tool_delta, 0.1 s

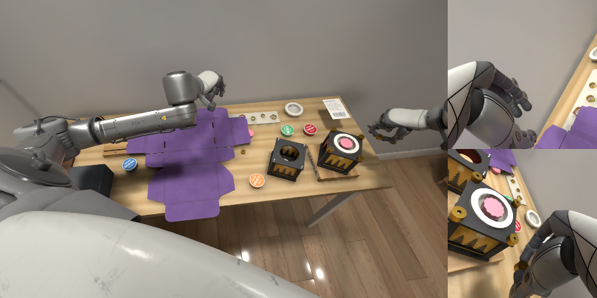R 525 562 424, 8 99 13, -76 -2 65, 4, tips 17 37 122, 18 66 123, 7 49 67, -11 46 60. L -29 519 570, 10 95 29, -46 31 -83, 27, tips 15 -29 134, 26 -72 136, 7 -72 135, -11 -44 71. Base. Head 24 56. Camera 1511, 0 83 56, 100 0 0

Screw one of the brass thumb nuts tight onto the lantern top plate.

R509515482498499481496t500508498i502492496m500500500r500500500 L500500500500500500501t500500500i500500500m500501500r500500500 B500500500 E499500
